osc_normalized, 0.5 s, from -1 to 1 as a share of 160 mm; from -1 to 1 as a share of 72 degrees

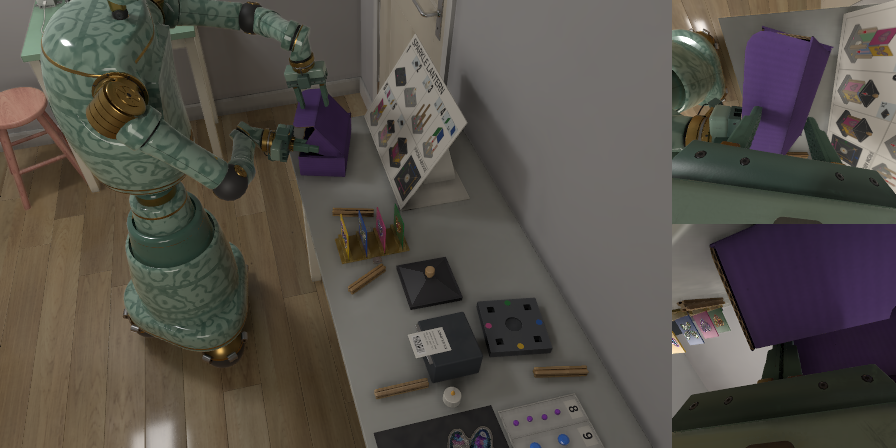R 502 -33 879, 97 -24 -10, 24 97 5, 2. L 512 62 968, 17 -5 -98, 96 -21 18, 60. Base. Camera 484 -1363 1986, 3 68 -73, 99 -9 -4

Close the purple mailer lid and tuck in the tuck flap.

[0.000, 0.000, 0.000, 0.000, 0.000, 0.000, 1.00, 0.110, -0.028, -0.209, 0.026, 0.131, -0.001, -0.10, 0.000, 0.000, 0.000]
